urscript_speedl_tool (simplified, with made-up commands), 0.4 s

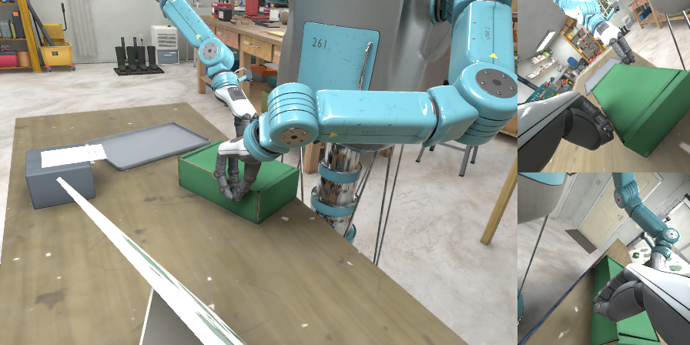R -15 340 789, 6 99 -9, 49 -11 -86, 0, tips 15 41 124, 22 51 125, 4 48 124. L -23 340 574, -8 99 7, 71 10 -70, 0, tips 14 -41 124, 21 -50 125, 4 -49 125. Base. Camera 404, 3 46 89, 100 -6 0

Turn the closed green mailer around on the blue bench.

right: speedl(in_tool([-0.108, -0.031, -0.004, 0.01, 0.00, -0.06]), a=5)
right: rq_move(255)
right: set_thumb([0.000, 0.000, 0.000])
right: set_index([0.000, 0.000, 0.000])
right: set_middle([0.000, 0.000, 0.000])
left: speedl(in_tool([0.087, 0.061, -0.007, 0.01, -0.01, -0.13]), a=5)
left: rq_move(255)
left: set_thumb([0.000, 0.000, 0.000])
left: set_index([0.000, 0.000, 0.000])
left: set_middle([0.000, 0.000, 0.000])
set_base([0.000, 0.000, 0.000])
